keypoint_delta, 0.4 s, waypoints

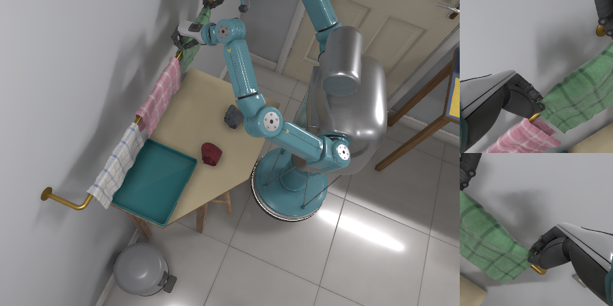R 15 923 972, -27 96 11, -89 -29 36, 0, tips 16 41 124, 22 54 125, 4 53 124. L -64 923 786, -27 96 11, 89 29 -36, 0, tips 15 -40 124, 21 -53 126, 4 -54 125. Base. Camera 2213, 9 91 40, 100 -10 0

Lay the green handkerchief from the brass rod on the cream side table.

R503494499t500509497i499492497m500498499 L503494498t501492498i499507497m500502499
